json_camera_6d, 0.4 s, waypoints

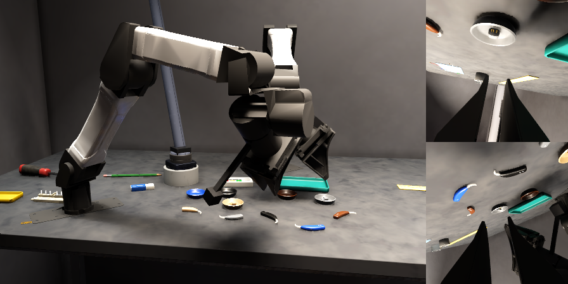R 106 87 692, 41 54 73, -73 -29 62, 24. L 267 79 888, 76 65 3, 12 -18 98, 19. Camera 321, 0 -98 -20
{"right": {"position": [0.106, 0.087, 0.692], "rotation": [-0.547, 0.791, -0.273, -0.728, -0.289, 0.621], "gripper": 0.024}, "left": {"position": [0.267, 0.079, 0.888], "rotation": [-0.641, 0.737, 0.214, 0.118, -0.181, 0.976], "gripper": 0.019}}

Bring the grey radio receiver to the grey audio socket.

{"right": {"position": [0.123, 0.082, 0.709], "rotation": [-0.459, 0.809, -0.368, -0.805, -0.204, 0.557], "gripper": 0.024}, "left": {"position": [0.266, 0.086, 0.890], "rotation": [-0.641, 0.737, 0.214, 0.118, -0.181, 0.976], "gripper": 0.019}}
